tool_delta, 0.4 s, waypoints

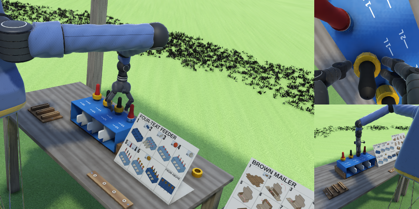R -99 904 1799, 0 100 0, -98 0 -22, 65, tips 0 -44 177, 15 43 178, -15 43 178. Base. Camera 1093, 6 43 90, 99 -14 0

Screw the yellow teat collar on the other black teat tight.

R499502499501501408501t500500500i500500500m500501500 B500500500
